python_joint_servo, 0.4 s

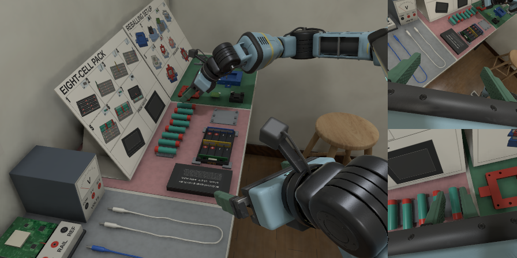R joints 104 40 -72 86 -136 65 49, 723 -256 51, 67 -1 -74, -1 -100 1, 27. L joints 56 73 12 116 -67 80 -15, 460 350 272, 45 -67 -59, -79 -61 9, 110. Torso joints 320. Base. Camera 468 725 634, 18 -79 -58, -98 -21 -2
right.servo_j([1.810, 0.694, -1.260, 1.497, -2.371, 1.130, 0.862])
right.gripper.move(0.027)
left.servo_j([0.985, 1.269, 0.213, 2.020, -1.168, 1.402, -0.265])
left.gripper.move(0.110)
torso.move(0.320)
base.move(0.000, 0.000, 0.000)

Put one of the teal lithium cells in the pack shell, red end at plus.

right.servo_j([1.801, 0.703, -1.261, 1.523, -2.384, 1.136, 0.880])
